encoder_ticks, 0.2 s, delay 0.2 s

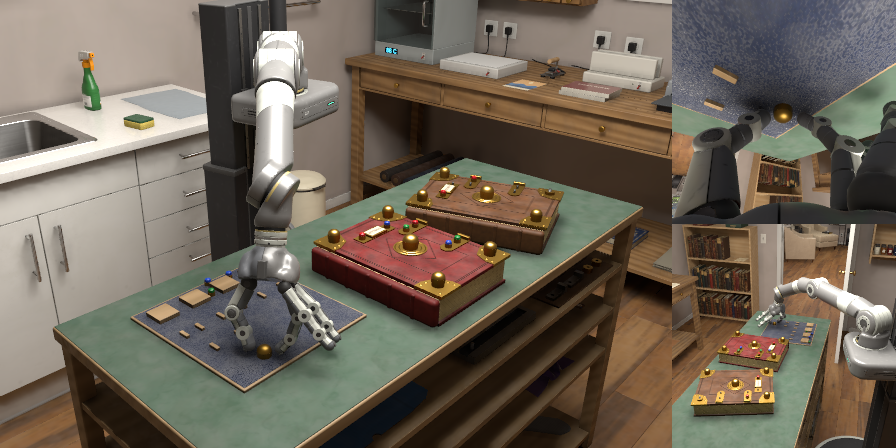R joints 55 80 -1 36 -18 48 -88, 537 -726 896, 16 -37 -92, 92 40 0, 36, tips 0 -31 176, 30 124 157, 0 29 178, -30 122 159. Torso joints 867. Base. Camera 1201 -1557 1616, -48 77 -42, 85 53 0
2675,2953,2039,2460,1844,2592,1047,36,0,-31,176,30,124,157,0,29,178,-30,122,159,867,0,0,2048

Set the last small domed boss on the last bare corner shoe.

2677,2968,2041,2437,1845,2598,1043,34,0,-28,176,30,124,158,0,26,178,-30,125,156,867,0,0,2048
